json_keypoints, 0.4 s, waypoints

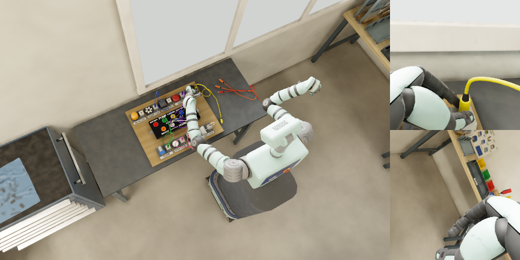R 270 -520 1059, -25 -4 -97, 17 -99 0, 11, tips 13 23 104, 13 55 105, 5 37 62. L 719 96 871, 17 -73 -67, -98 -20 -2, 4, tips 17 -30 104, 13 -54 107, 5 -38 53. Base. Camera -61 668 2694, 26 -22 -94, -47 -88 7
{"right": {"points": [300.1, -514.7, 1175.1, 267.2, -504.7, 1059.1, 272.3, -534.9, 1059.1], "thumb": [13.0, 22.7, 104.2], "index": [13.1, 55.3, 104.9], "middle": [5.5, 36.5, 62.2]}, "left": {"points": [699.6, 182.9, 951.3, 707.8, 93.4, 870.9, 731.1, 98.2, 871.4], "thumb": [17.3, -29.6, 103.9], "index": [12.8, -53.8, 106.9], "middle": [5.2, -38.1, 52.7]}, "base": [0.0, 0.0, 0.000]}

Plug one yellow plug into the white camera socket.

{"right": {"points": [300.3, -515.0, 1174.8, 267.3, -504.8, 1058.9, 272.4, -534.9, 1058.8], "thumb": [12.7, 22.9, 104.0], "index": [12.6, 55.9, 104.7], "middle": [5.5, 36.6, 62.2]}, "left": {"points": [699.5, 182.7, 951.1, 703.9, 92.4, 870.7, 734.6, 98.8, 871.3], "thumb": [14.1, -23.8, 103.9], "index": [12.9, -57.0, 104.9], "middle": [5.2, -36.5, 59.4]}, "base": [0.1, 0.1, 0.000]}
